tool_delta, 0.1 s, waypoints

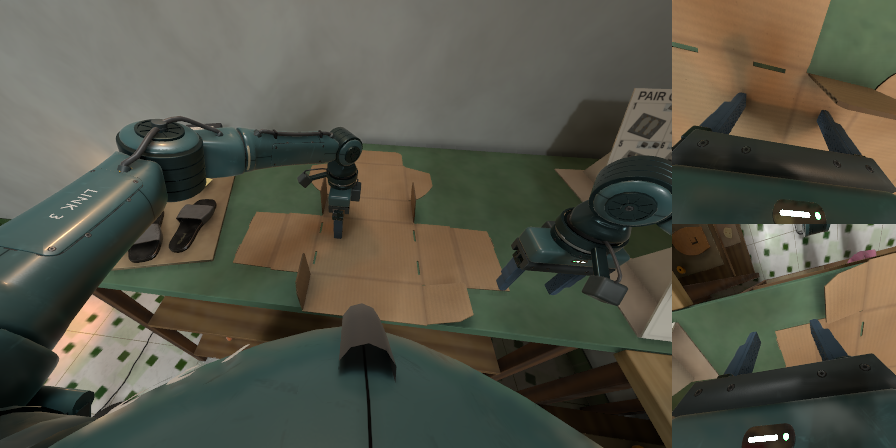R 331 384 206, 3 100 0, -99 3 12, 70. L 12 471 445, -1 100 0, 12 0 99, 100. Base. Head 5 48. Camera 486, 0 74 67, 100 0 0

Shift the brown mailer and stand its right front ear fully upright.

R498501501500500500500 L479496508500499500501 B500500500 E499500
